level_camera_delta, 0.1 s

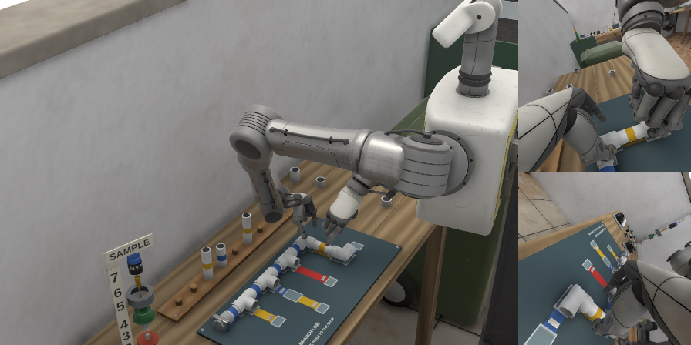R 175 1167 1530, -27 94 19, -58 0 -81, 32, tips 13 17 134, 16 84 136, 7 47 79, -11 44 70. L 105 1167 1570, 28 95 -16, -48 0 -88, 29, tips 13 -20 134, 16 -82 136, 6 -47 80, -11 -43 71. Base. Camera 1245, -2 52 85, 100 4 0

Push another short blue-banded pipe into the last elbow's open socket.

R499500500500500499501t500500500i500500500m500500501r500500501 L478490503500483498501t500501500i500500500m500500500r500500499 B500500500
